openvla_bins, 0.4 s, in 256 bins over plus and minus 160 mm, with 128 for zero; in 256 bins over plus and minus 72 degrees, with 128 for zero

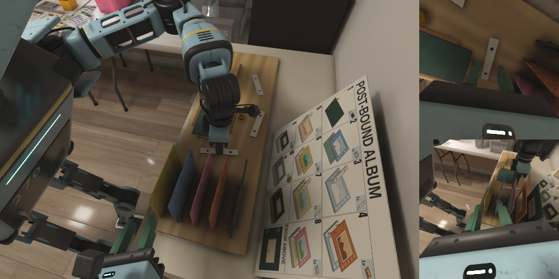R -124 154 419, 5 -46 89, 95 -25 -18, 33. L 30 16 678, 3 57 82, -10 82 -57, 36. Camera 1436, -4 -58 -81

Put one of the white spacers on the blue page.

140 142 161 148 130 149 76 128 128 128 128 128 128 85
